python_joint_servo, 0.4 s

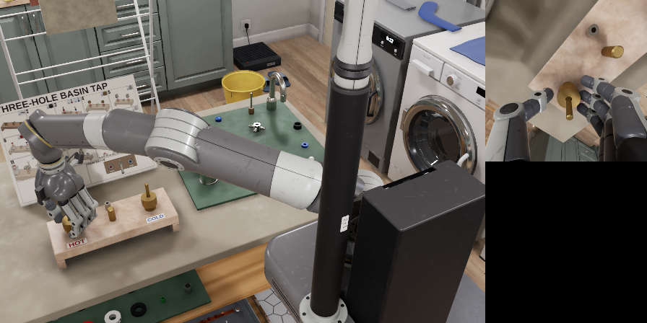R joints -65 61 -37 59 11 83 149, 548 525 100, 0 0 -100, -79 -62 0, 47, tips 0 -36 176, 30 34 178, 0 35 178, -30 34 178. Torso joints 814. Base. Camera -552 558 1054, 71 -35 -61, -45 -89 -2
arm.servo_j([-1.126, 1.065, -0.654, 1.022, 0.184, 1.453, 2.600])
arm.gripper.move(0.047)
arm.move_thumb(0.000, -0.036, 0.176)
arm.move_index(0.030, 0.034, 0.178)
arm.move_middle(0.000, 0.035, 0.178)
arm.move_ring(-0.030, 0.034, 0.178)
torso.move(0.814)
base.move(0.000, 0.000, 0.000)

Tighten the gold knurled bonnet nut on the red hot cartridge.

arm.servo_j([-1.050, 1.017, -0.467, 1.027, 0.027, 1.400, 1.881])
arm.move_index(0.030, 0.035, 0.178)
arm.move_middle(0.000, 0.034, 0.178)
arm.move_ring(-0.030, 0.035, 0.178)
